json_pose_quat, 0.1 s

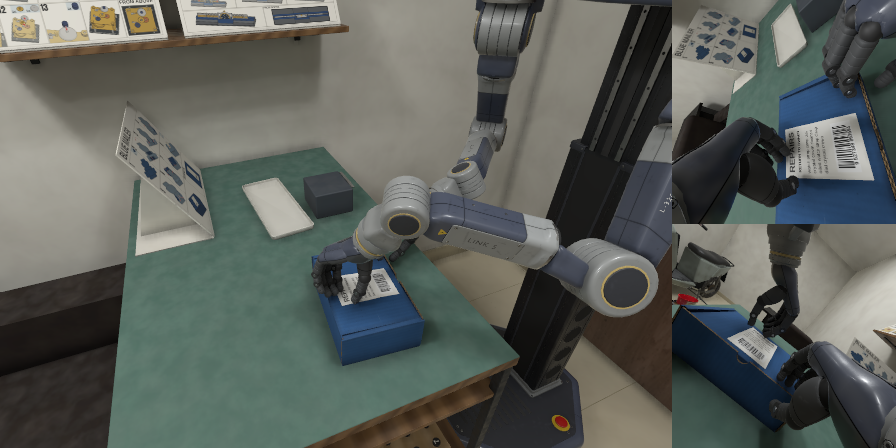R 412 -61 871, 51 3 -86, 86 6 51, 26, tips 15 26 124, 21 67 125, 4 67 125, -12 68 122, -28 70 109. L 541 24 890, 13 14 -98, -39 92 8, 28, tips 15 -26 124, 20 -70 125, 4 -67 125, -13 -68 121, -28 -70 109. Base. Camera 732 482 1387, -29 -77 -57, -93 37 -2
{"right": {"position": [0.412, -0.061, 0.871], "rotation": [0.183, 0.658, 0.705, 0.192], "gripper": 0.026, "thumb": [0.015, 0.026, 0.124], "index": [0.021, 0.067, 0.125], "middle": [0.004, 0.067, 0.125], "ring": [-0.012, 0.068, 0.122], "little": [-0.028, 0.070, 0.109]}, "left": {"position": [0.541, 0.024, 0.890], "rotation": [0.076, -0.194, 0.976, 0.058], "gripper": 0.028, "thumb": [0.015, -0.026, 0.124], "index": [0.020, -0.070, 0.125], "middle": [0.004, -0.067, 0.125], "ring": [-0.013, -0.068, 0.121], "little": [-0.028, -0.070, 0.109]}, "base": [0.000, 0.000, 0.000]}

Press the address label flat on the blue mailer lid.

{"right": {"position": [0.414, -0.064, 0.863], "rotation": [0.177, 0.658, 0.707, 0.188]}, "left": {"position": [0.514, 0.025, 0.879], "rotation": [0.053, -0.230, 0.969, 0.071], "gripper": 0.034, "thumb": [0.015, -0.025, 0.124], "index": [0.022, -0.082, 0.127]}}
